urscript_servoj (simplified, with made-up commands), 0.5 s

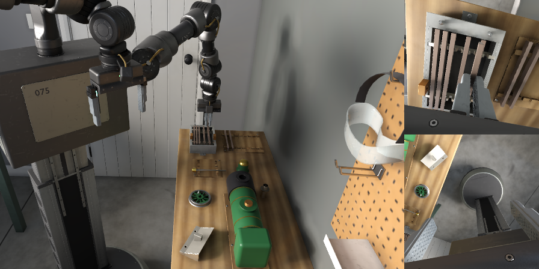R joints 144 -4 -91 106 -63 49 -147, 311 59 494, 0 0 -100, 0 -100 0, 110. L joints 30 116 -122 105 1 8 37, -20 677 95, 3 -2 -100, 63 77 1, 6. Torso joints 834. Base. Camera 944 -251 875, -62 57 -53, 65 76 6
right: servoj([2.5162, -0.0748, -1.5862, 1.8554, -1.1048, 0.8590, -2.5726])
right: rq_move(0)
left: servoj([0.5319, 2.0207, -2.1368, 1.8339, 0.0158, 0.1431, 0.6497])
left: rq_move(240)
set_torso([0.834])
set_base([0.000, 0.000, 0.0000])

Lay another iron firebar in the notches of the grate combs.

right: servoj([2.5153, -0.0697, -1.5837, 1.8625, -1.1042, 0.8563, -2.5690])
left: servoj([0.5857, 1.9780, -2.2785, 1.8603, 0.1080, 0.0796, 0.6298])
left: rq_move(254)
set_base([0.000, 0.000, -0.0004])
